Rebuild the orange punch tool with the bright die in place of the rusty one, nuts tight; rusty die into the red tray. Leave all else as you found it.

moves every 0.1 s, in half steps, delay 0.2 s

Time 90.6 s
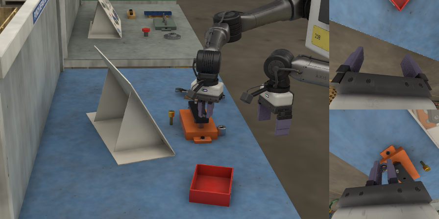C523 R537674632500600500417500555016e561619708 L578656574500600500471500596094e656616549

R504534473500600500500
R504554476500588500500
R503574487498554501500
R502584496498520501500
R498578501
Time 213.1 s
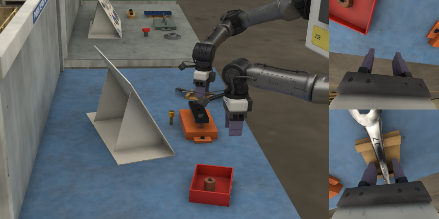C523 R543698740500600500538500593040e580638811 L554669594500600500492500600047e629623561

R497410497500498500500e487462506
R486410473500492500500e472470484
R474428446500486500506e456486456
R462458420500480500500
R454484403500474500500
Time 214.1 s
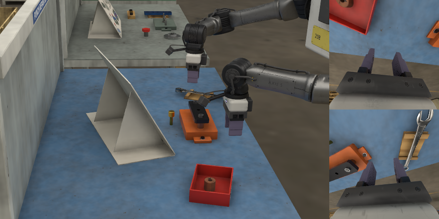C523 R530673714500600500514500599046e562634788 L554669594500600500492500600047e629623561

R450500399498472501500
R449498397498472501500
R452504400501472502500
R459528415501478502500
R468552436498484501500
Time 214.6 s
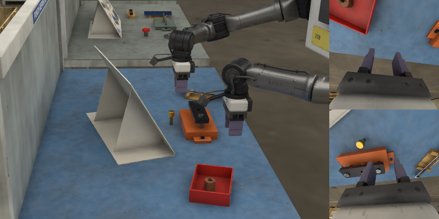C523 R515673684501600500485500599046e553631752 L554669594500600500492500600047e629623561

R483560467498490501500e509512454
R495548491
R498526501
R500510503
hold
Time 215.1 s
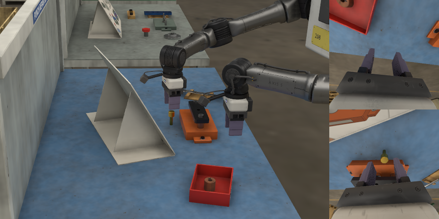C523 R510684672500600500475500597046e555634740 L554669594500600500492500600047e629623561

hold
hold
hold
hold
R497514500
R497528500
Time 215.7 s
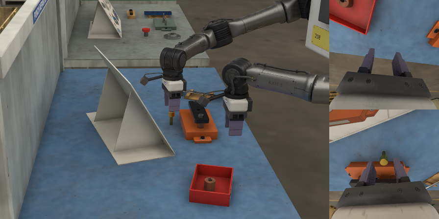C523 R510685672500600500475500597046e555634740 L554669594500600500492500600047e629623561

R500532500
R500526500
R500516500
hold
hold
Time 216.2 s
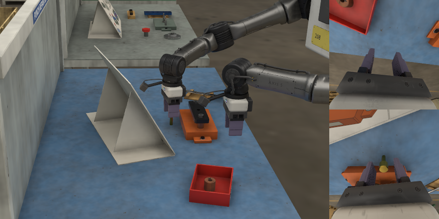C523 R509691673500600500475500597046e556636739 L554669594500600500492500600047e629623561

R500500500500500500460
R500500500500500500460
R500500500500500500460
R500500500500500500460
hold
hold
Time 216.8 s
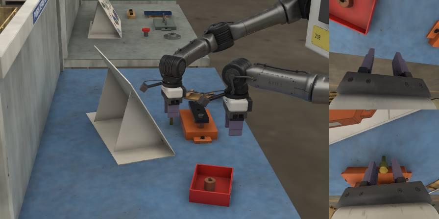C523 R509691673500600500475500597026e556637739 L554669594500600500492500600047e629623561

hold
hold
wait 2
R500482500
R500462500
R499438498
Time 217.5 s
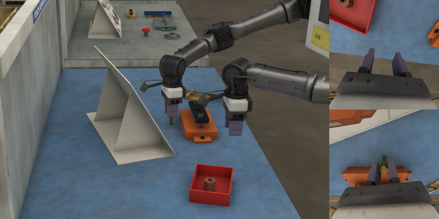C523 R509690673500600500475500597021e556636739 L554669594500600500492500600047e629623561

R503424500
R520418496e486464517
R542424491
R568444485
R586468481
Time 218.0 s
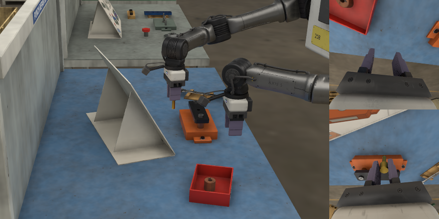C523 R514671671500600500475500597021e553629743 L554669594500600500492500600047e629623561

R589494479
R576514482
R544530490
R516536497
R502532499
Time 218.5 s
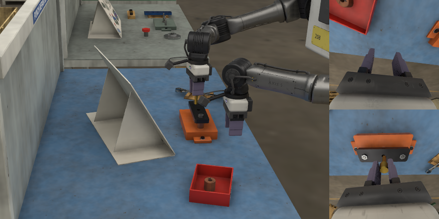C523 R532669667500600500475500597021e554631745 L554669594500600500492500600047e629623561

R499522498
R500512500
hold
hold
hold
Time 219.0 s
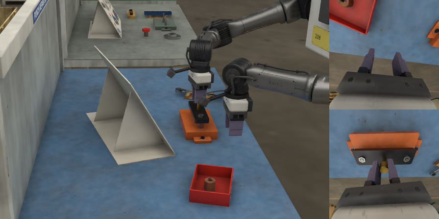C523 R533675667501600500475500597021e555635745 L554669594500600500492500600047e629623561

R497512500
R499524498
R500528500
R498522501e501502502
R498518501
R497514500
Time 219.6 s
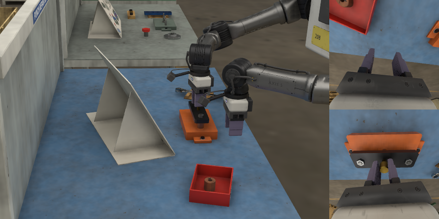C523 R533680667500600500475500597021e556637745 L554669594500600500492500600047e629623561

R499510498
hold
hold
R497502500500500500529
hold
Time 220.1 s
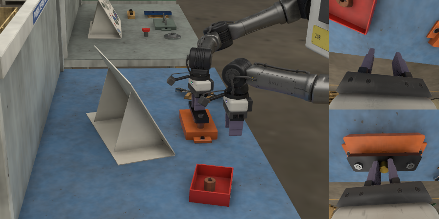C523 R533682667501600500475500597021e556638745 L554669594500600500492500600047e629623561

hold
hold
hold
hold
R503500500
hold
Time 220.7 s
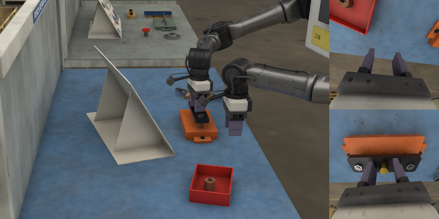C523 R533682667500600500475500597050e556638745 L554669594500600500492500600047e629623561

R500482500
R500452500
R507428512
R522424533
R538442559500500500540
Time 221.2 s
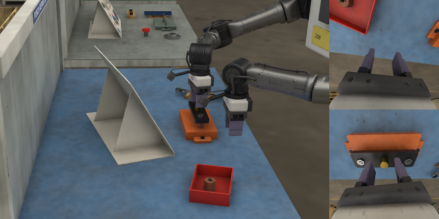C523 R534674668500600500475500597050e555634747 L554669594500600500492500600047e629623561

R555472579500500500540
R561492590500500500540
R562498591502500499540e509490596
R555498579502500499537e507472587
R541498559e508480563
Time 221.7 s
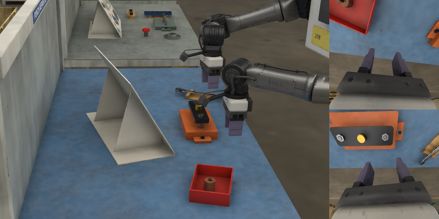C523 R547666688499600500475500597066e555633768 L554669594500600500492500600047e629623561

R528500537
R513502515
hold
hold
R500500500
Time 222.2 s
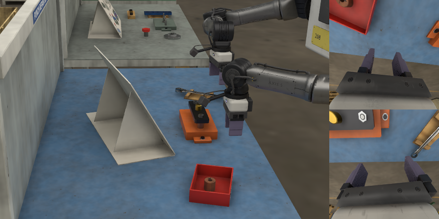C523 R553665696500600500475500597094e557630777 L554669594500600500492500600047e629623561

hold
hold
hold
hold
hold
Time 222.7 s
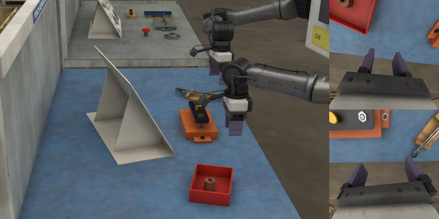C523 R553665696500600500475500597094e557630777 L554669594500600500492500600047e629623561

hold
hold
hold
hold
hold
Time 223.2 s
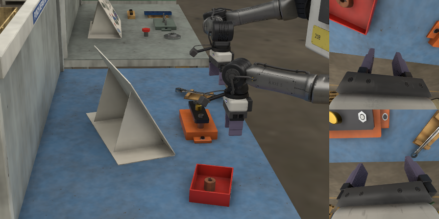C523 R553665696500600500475500597094e557630777 L554669594500600500492500600047e629623561

done
